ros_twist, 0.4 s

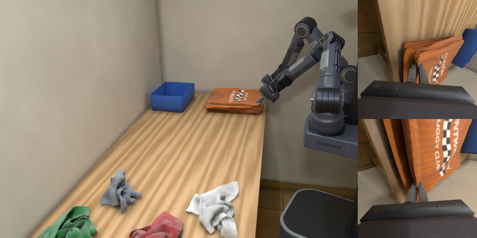R 560 -263 67, 66 1 -75, 73 25 64, 7. L 497 -89 67, 66 1 -75, 72 26 64, 7. Base. Camera -196 1646 809, 55 -73 -41, -81 -58 -5

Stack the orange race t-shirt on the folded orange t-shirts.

right_twist: {linear: {x: -0.004, y: -0.003, z: -0.010}, angular: {x: 0.00, y: -0.02, z: 0.00}}
right_gripper: {position: 0.005}
left_twist: {linear: {x: -0.004, y: -0.003, z: -0.007}, angular: {x: -0.01, y: -0.01, z: 0.00}}
left_gripper: {position: 0.005}
cmd_vel: {linear: {x: 0.000, y: 0.000}, angular: {z: 0.000}}
